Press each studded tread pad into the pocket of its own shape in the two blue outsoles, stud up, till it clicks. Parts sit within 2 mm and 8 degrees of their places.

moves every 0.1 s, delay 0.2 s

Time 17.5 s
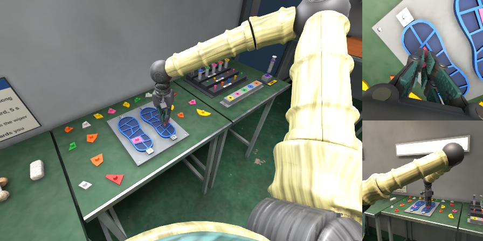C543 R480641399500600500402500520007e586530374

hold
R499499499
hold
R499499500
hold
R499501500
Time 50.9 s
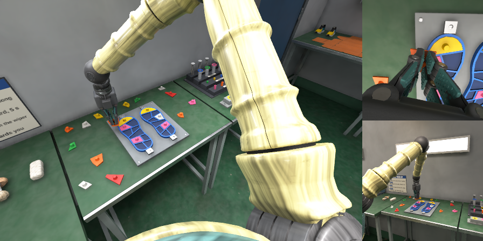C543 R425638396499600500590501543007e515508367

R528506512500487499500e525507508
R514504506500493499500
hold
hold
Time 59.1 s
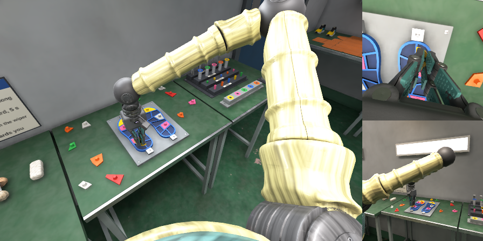C543 R456640367500600500414500450007e564532381

R499515500500499500500
R499510500500498500500
R500506499500501500500
R500506500500504500500
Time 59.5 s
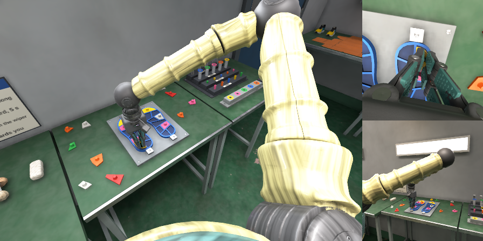C543 R455645367500600500414500449007e562533382

R499511500
R499515500500499500500e496509504
R500516500
R500514501
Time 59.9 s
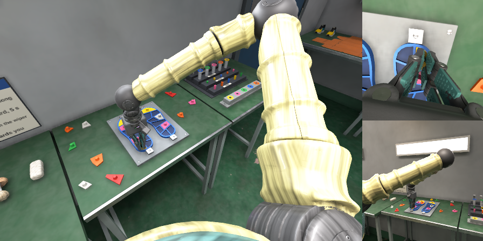C543 R455647367500600500413500451007e560534383

R500506501
R500498501
R499497500
R499496500
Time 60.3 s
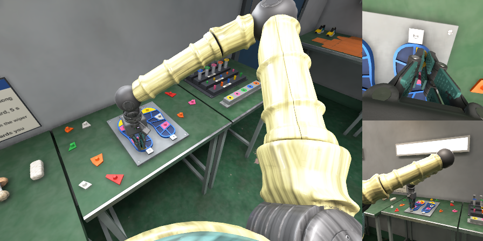C543 R455647367500600501413500450007e561534383

hold
hold
R499496500500500500510
R499496500500500500509
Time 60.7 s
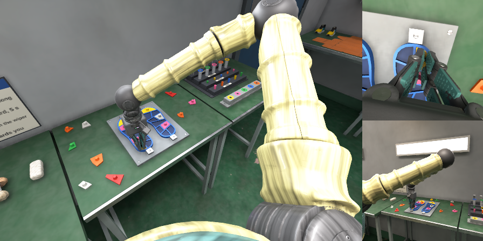C543 R456647367500600500413500450007e561534382

hold
R500500500
R500495500
R500484499e505495497
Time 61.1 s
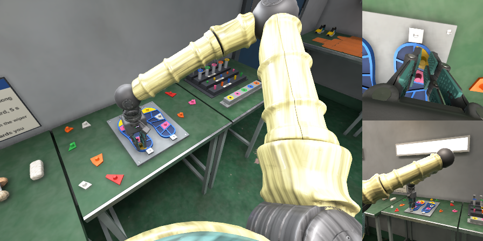C543 R455646367500600500413500450016e561534382

R496479491500500500505e502492497
R489485478e489491498
R481493465500500500510e473489499
R475497455e461488499
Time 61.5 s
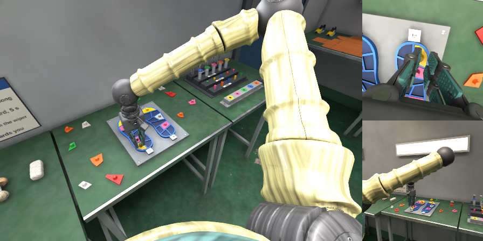C543 R454640365500600500413500451020e562532381

R473499450500501499505e454489499
R472503447e449492498
R476506454e454495497
R481507464e464498498
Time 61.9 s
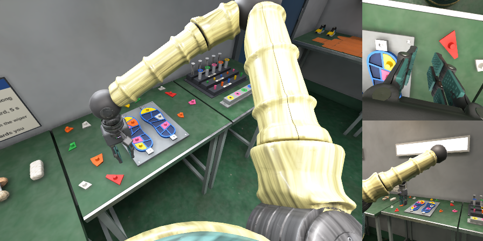C543 R444639345500600500413501451031e547527381

R488505478
R495503491
R499501498500500501503
hold
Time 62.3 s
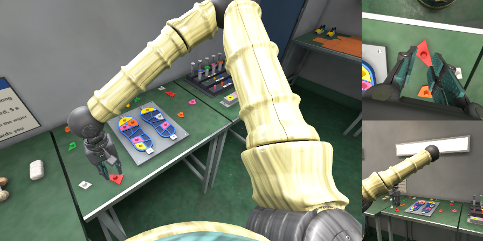C543 R437641332501600500413501451031e530525379

hold
hold
hold
hold
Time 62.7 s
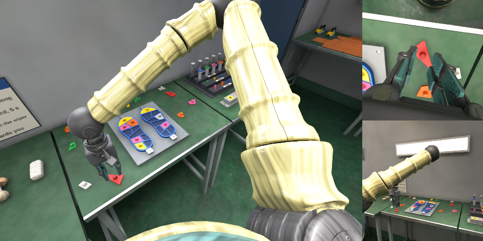C543 R437642332500600500413500451032e530525379

hold
R499511500500500500483
R499522501
R499525501e490514505
R499519500e492513504
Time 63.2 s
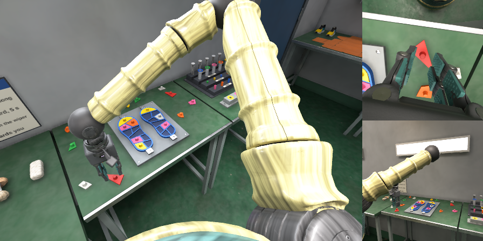C543 R436643332500600500413500451034e529526380

R500512499
R500505499500500500483
R500501500
hold
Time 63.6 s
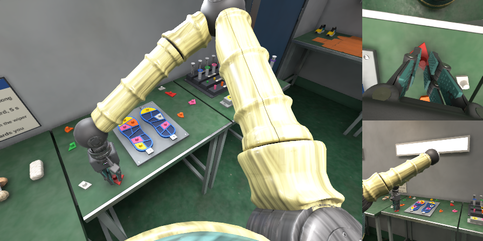C543 R436652332500600500413500451017e525531381

hold
R500499500
R501485502
R503469505500502500500
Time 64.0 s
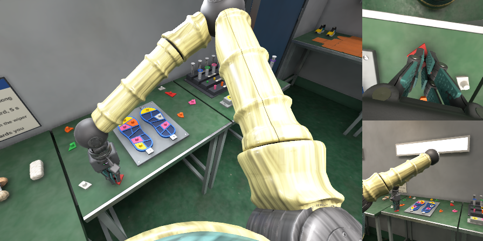C543 R436652332500600500413500451007e525531381

R508467516500514500500e529484496
R514475528500527500500e536490498
R520486542500539500500e540493498
R524492550500547499500e542494498
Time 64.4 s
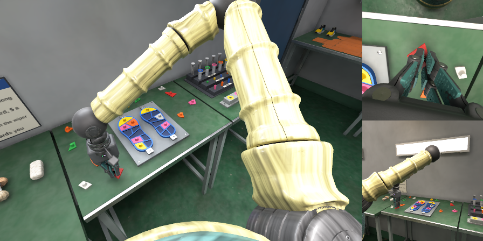C543 R438642336500600500409500459007e533525380

R526496551500550499500e540497497
R526497552501550499500e537498496
R526499553501550499500e534498495
R526500553501551499500e530499495
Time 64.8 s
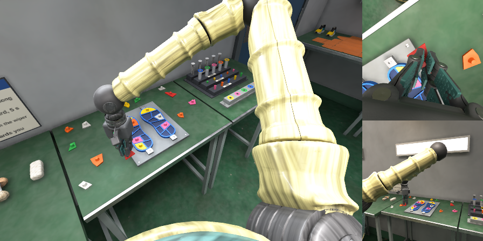C543 R448638355500600499403500522007e551523379

R525501552501551499500e526499495
R525502552501550499500e523500496
R525503552501550499500e519500496
R524504551501549499500e515500497
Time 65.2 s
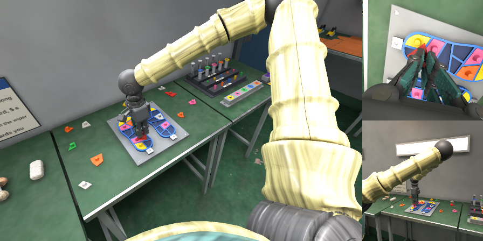C543 R459638378500600499445500583007e565523377

R520505541501540499500e510501498
R514505529501528500500
R507503515501515500500
hold
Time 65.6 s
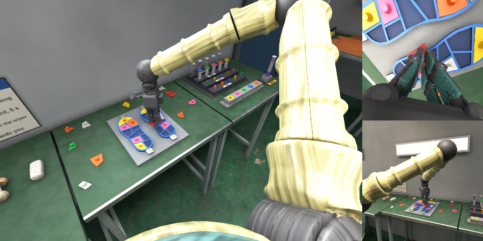C543 R469640398500600499510501599007e572524376

hold
hold
hold
hold
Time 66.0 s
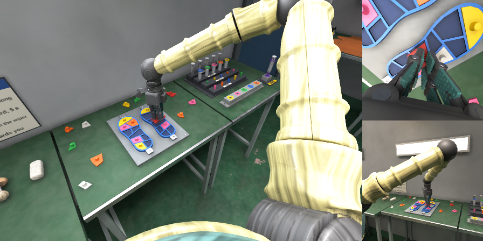C543 R471640403500600500523500597007e573524376

R500509500500499500500
R499517500500498500500
R499517500500497500500
R500510500
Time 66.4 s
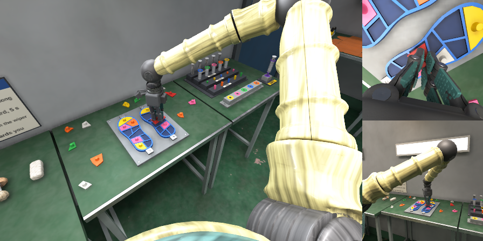C543 R471643403500600500522500597007e572524376

R500506500500501500500
R500506500500504500500e498505503
R499512500500502500500e497507504
R500519500500499500500e494509505
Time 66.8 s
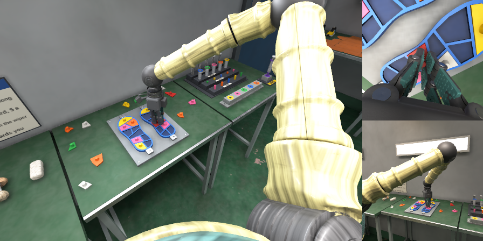C543 R471647403500600500522500598007e570526377

R500521500e493510505
R500518500
R500509500
R500500500
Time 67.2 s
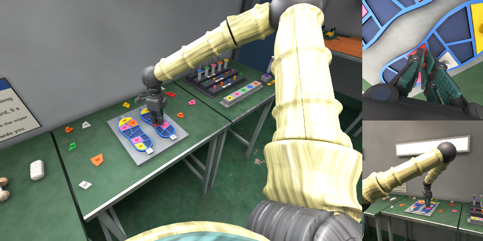C543 R471648404500600501522499598007e569527379

R500498500
hold
hold
R499498500500499499510
R499498500500499500509
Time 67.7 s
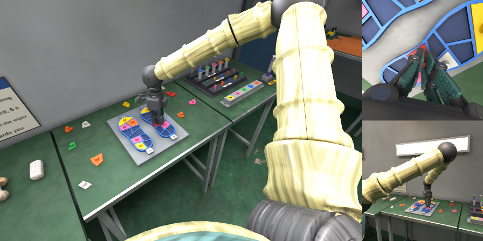C543 R471647403500600500522500598007e570526377

R500498500500500500500
hold
R500494499
R499484499e506496497
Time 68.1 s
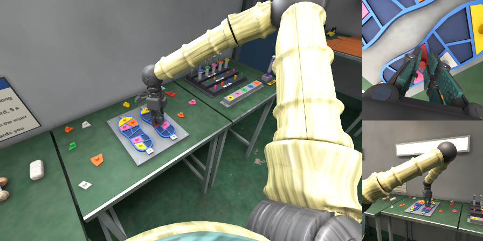C543 R471647403500600500521500598016e570526377

R501479508500501500503
R505485523500503500500
R507493540500506500504
R509496553500507500500e499511505
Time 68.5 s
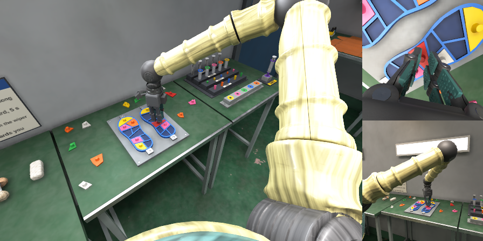C543 R471642404500600500522500598019e572525376

R510497559500508500503e497514507
R511498560500508500500e493513507
R510499560500508500503e489513508
R510501561501509500500e486515509
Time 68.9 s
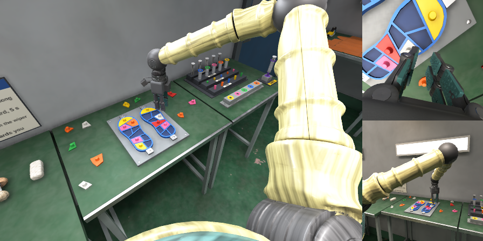C543 R475639425500600500532500595026e572529378

R510503561501509500503e482517510
R511505560501508500500e479520511
R509506553501507500500e479519510
R506507542501506500500e481517508
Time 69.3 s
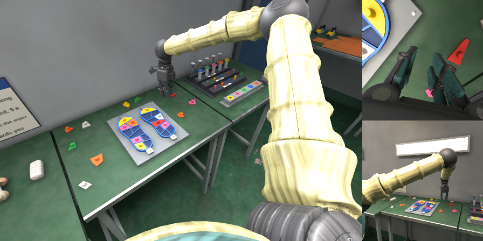C543 R480639451500600499544501590032e566535382

R504505526e487511505
R501502510e495505502
R499499501502500500500
hold
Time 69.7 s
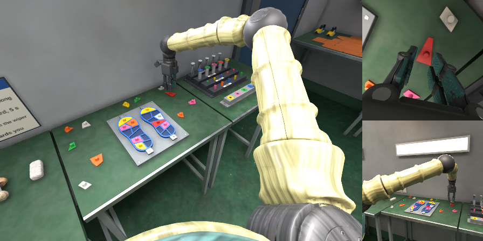C543 R484642469500600498551501586032e558543385

hold
hold
R500511501500500500485
R501522502
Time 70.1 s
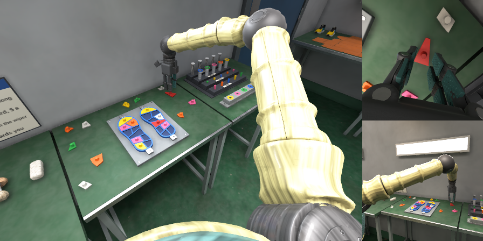C543 R484642470500600500551500586032e558543385

R501525501
R500520501
R500511500
R499505499500501500483
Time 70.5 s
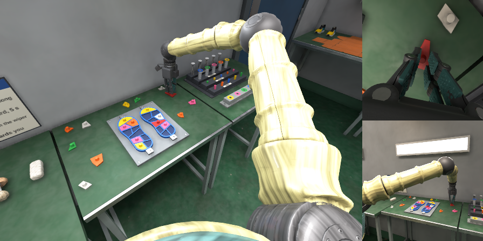C543 R484650470500600500551500586017e557546386

hold
R500502499500500500500
hold
R500500499
